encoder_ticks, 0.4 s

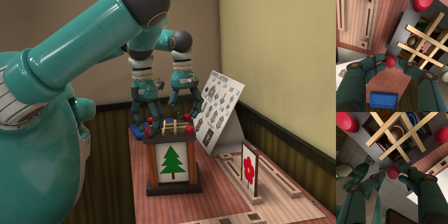R joints 127 50 -98 122 113 -67 142, 328 -47 211, -2 0 -100, 62 -78 -1, 27, tips 0 -22 145, 12 22 146, -12 22 146. L joints 108 41 -80 90 -78 87 -101, 474 34 211, 0 0 -100, -99 -13 0, 27, tips 0 22 145, 12 -22 146, -12 -22 146. Torso joints 470. Base. Camera 193 -922 506, 22 94 -27, 97 -25 -9
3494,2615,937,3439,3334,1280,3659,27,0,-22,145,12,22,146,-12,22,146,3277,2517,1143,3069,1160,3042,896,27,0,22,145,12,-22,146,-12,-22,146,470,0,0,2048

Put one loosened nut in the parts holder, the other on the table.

3543,2610,882,3442,3354,1326,3996,16,0,-17,145,12,16,146,-12,15,146,3261,2514,1167,3070,1143,3061,546,15,0,16,145,12,-16,146,-12,-16,146,469,0,0,2048
